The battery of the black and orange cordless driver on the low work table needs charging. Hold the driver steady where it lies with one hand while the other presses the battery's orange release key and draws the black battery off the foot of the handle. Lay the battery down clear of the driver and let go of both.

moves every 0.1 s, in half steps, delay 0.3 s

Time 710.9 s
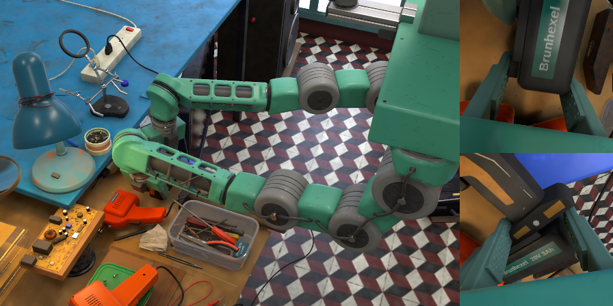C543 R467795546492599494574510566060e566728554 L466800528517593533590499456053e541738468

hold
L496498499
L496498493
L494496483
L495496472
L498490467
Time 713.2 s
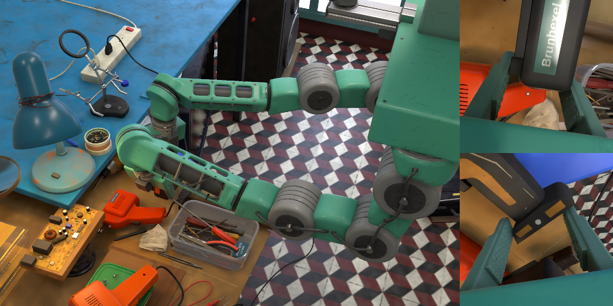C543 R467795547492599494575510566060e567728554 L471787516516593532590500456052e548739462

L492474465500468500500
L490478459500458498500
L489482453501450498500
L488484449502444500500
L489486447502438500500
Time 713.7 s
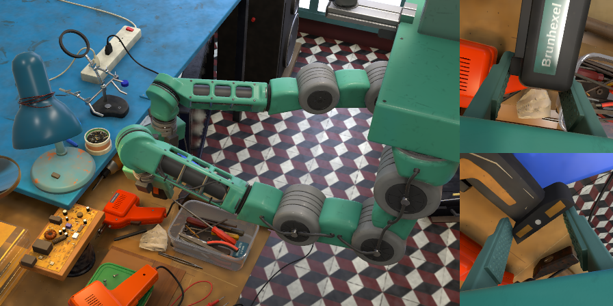C543 R467795547492599494575510566060e567728554 L470781510512593535595500468052e551740459

L489488447500436500500e544520479
L489492447500434500500
L491494445502432500500
L494498442502430500500
L496498441502432500500
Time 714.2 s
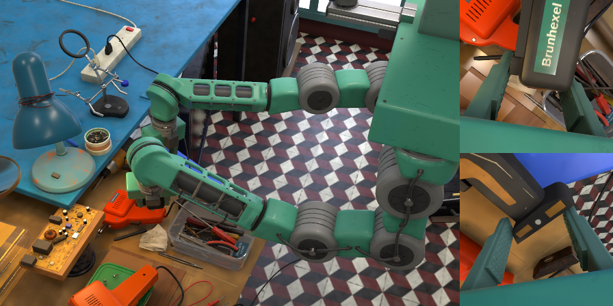C543 R467796547492599493575510566060e566728554 L467778497493593536598500519052e559747453

L498502443500434500500
L501508444500438502500
R498500499 L502516450500442502500
R497500495500502500500 L506522455500446500500
R494502493 L504526466500454500500
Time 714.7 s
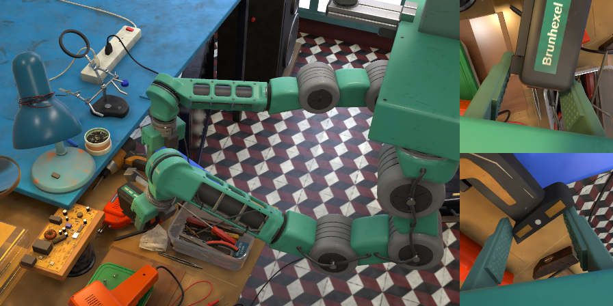C543 R467796547492599493575510566060e566727554 L466778482474593525569500573052e569752449

R492502492500504500500 L502530473500462502500
R491504490 L502532483500476502500
R489502488500504502500 L500534492500488502500
R489504488500504502500 L497536497
R489502488 L498542499
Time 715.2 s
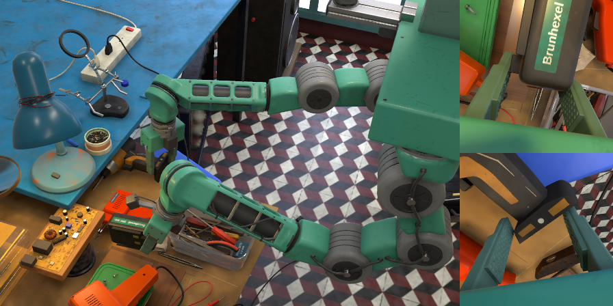C543 R466796545492600494576510564061e565726553 L467785471465593510527500596051e578758448

R489502490500502500500 L498538499
R490502492500504502500 L498530500
R490502494 L496520501
R491502496499502502500 L498514499
L500512500
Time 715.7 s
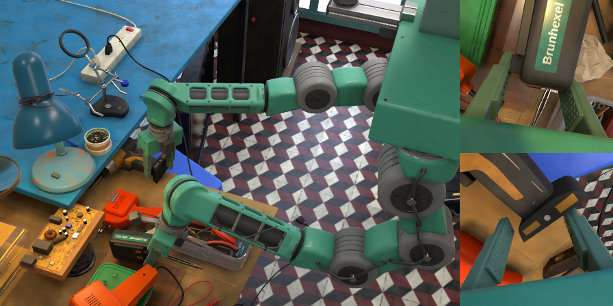C543 R465797543492600494578509562061e564725552 L468795470465593509524500597051e580760447

L500512500
hold
hold
hold
R498498500500500500500 L498496500502500500500
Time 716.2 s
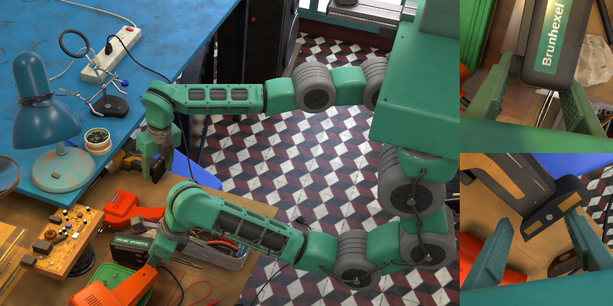C543 R464797542492599494579510560061e563725551 L467798470462592509524500597052e582761447

hold
L498496500500500500500
hold
hold
R498500500500500500529 L498500500500500500511
hold
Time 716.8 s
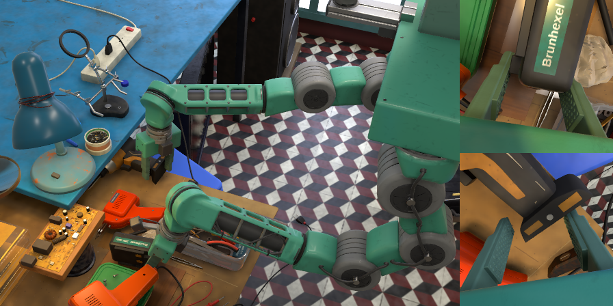C543 R464797542492600494579510560060e563725551 L467798470462592509524500597051e582761447

hold
hold
hold
R500500500
hold
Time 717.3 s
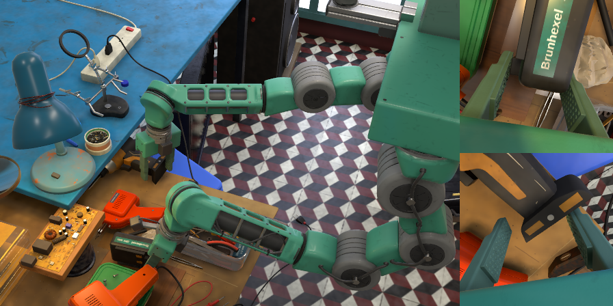C543 R464797542492600494579510560071e563725551 L467798470462592509524500597058e582761447

L500500500
R500496502 L500496500
R500480502500498502500e508510500 L502486500497502497500
R503464503e511514502 L502472500
R505448505e509508502 L502454501500500498500
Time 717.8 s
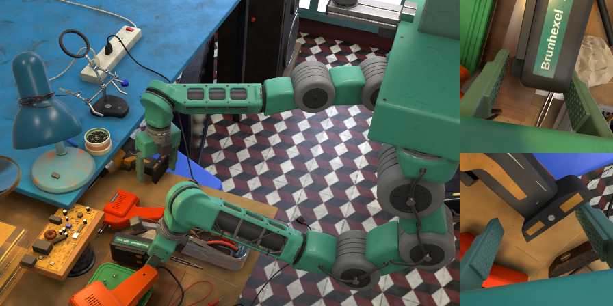C543 R464797542492600494579510560089e563725551 L467798470462592509524500597062e582761447

R510440506e511496503 L504442499e496492501
R514434507 L506436499
R519436510 L508436498
R521436509 L508434500
R523442509 L508438500
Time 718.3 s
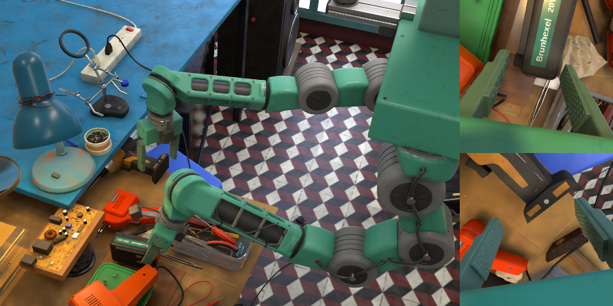C543 R465785543491599494579511561089e565726552 L468788470463593509525501597062e580759447

R521446509 L510444498
R519458510 L508456498
R512476505 L504476499
hold
hold
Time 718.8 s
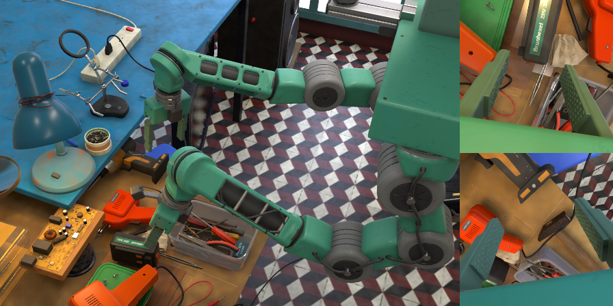C543 R471770545491599494579511561089e569725553 L470772469464593509525500597062e577756448

hold
hold
hold
hold
hold
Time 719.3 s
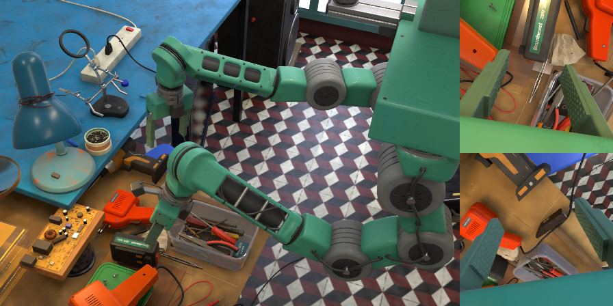C543 R472768546491599494579511561089e570724553 L470770469464593509525501597062e576755448

hold
hold
hold
hold
hold
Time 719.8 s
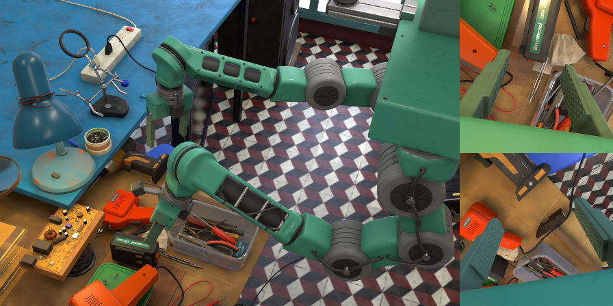C543 R472768546491599494579510561089e570724553 L470770469464593509525501597062e576755448

done
